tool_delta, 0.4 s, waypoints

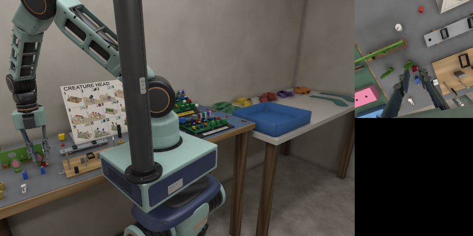R -543 391 742, 0 100 0, 89 0 45, 29. Base. Camera 448, -1 33 94, 100 3 0

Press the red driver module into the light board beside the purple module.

R496501511 B500500500
